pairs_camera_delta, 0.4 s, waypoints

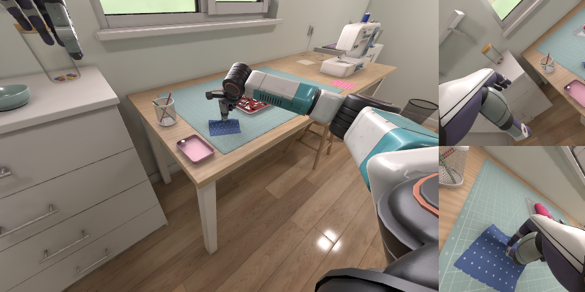R 20 -112 693, 0 76 64, -18 -63 75, 0, tips 16 42 121, 17 55 121, 7 32 70, -8 29 64, -17 31 57. L -227 -159 254, 0 76 65, 61 52 -60, 93, tips 15 10 122, 21 -103 119, 4 -105 123, -13 -106 119, -28 -102 98. Camera 1179, 0 -76 -65

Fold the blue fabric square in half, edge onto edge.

R: position x=+4 y=-1 z=+0 rotation rx=+0.0 ry=+0.1 rz=+0.1 thumb thumb_x=+1 thumb_y=+10 thumb_z=-4 index index_x=+2 index_y=-11 index_z=-4 middle middle_x=+0 middle_y=+0 middle_z=+0 ring ring_x=-1 ring_y=+1 ring_z=+0 little little_x=+1 little_y=+0 little_z=+0 | L: position x=+1 y=-1 z=+1 rotation rx=+0.1 ry=+0.1 rz=+0.1
